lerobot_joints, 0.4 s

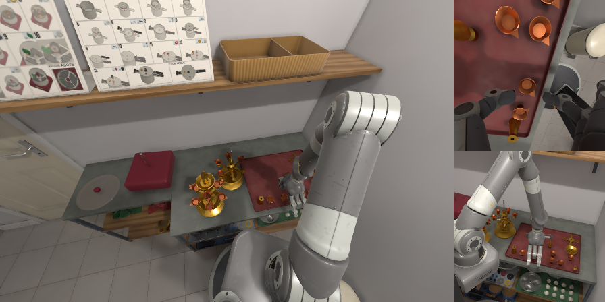R joints -1 38 -6 126 0 22 127, 464 -40 66, -4 -3 -100, -78 -62 5, 47, tips 0 -36 158, 30 124 157, 0 34 160, -30 122 160. Torso joints 844. Base. Head 18 50. Camera 14 180 908, 61 19 -77, 30 -95 0
{"j1.pos": -0.9, "j2.pos": 38.4, "j3.pos": -5.9, "j4.pos": 125.6, "j5.pos": 0.5, "j6.pos": 21.6, "j7.pos": 126.6, "grip.pos": 31, "thumb_x.pos": 0.0, "thumb_y.pos": -36.3, "thumb_z.pos": 157.9, "index_x.pos": 30.3, "index_y.pos": 124.3, "index_z.pos": 157.0, "middle_x.pos": 0.0, "middle_y.pos": 34.0, "middle_z.pos": 160.4, "ring_x.pos": -30.3, "ring_y.pos": 121.9, "ring_z.pos": 159.5, "t1.pos": 843.7, "forward.pos": 0.0, "left.pos": 0.0, "turn_left.pos": 0.0, "pan.pos": 17.6, "tilt.pos": 50.5}

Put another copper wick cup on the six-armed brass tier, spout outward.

{"j1.pos": -1.2, "j2.pos": 38.8, "j3.pos": -6.0, "j4.pos": 125.6, "j5.pos": 0.8, "j6.pos": 20.9, "j7.pos": 126.9, "grip.pos": 31, "thumb_x.pos": 0.0, "thumb_y.pos": -36.2, "thumb_z.pos": 158.0, "index_x.pos": 30.3, "index_y.pos": 124.3, "index_z.pos": 157.0, "middle_x.pos": 0.0, "middle_y.pos": 34.1, "middle_z.pos": 160.3, "ring_x.pos": -30.3, "ring_y.pos": 125.6, "ring_z.pos": 155.8, "t1.pos": 843.8, "forward.pos": -0.2, "left.pos": 0.0, "turn_left.pos": 0.0, "pan.pos": 17.6, "tilt.pos": 50.4}
